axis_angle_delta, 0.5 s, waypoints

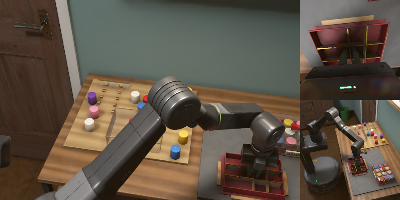R 432 -542 42, 0 0 -100, 0 -100 0, 16. Base. Camera -354 -319 1066, 72 12 -68, 18 -98 1

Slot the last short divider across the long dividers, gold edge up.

position: 3.8 5.8 5.0; rotation: 0.00 0.00 1.00 9.1; gripper: 1.3
base: 0.0 0.0 0.0
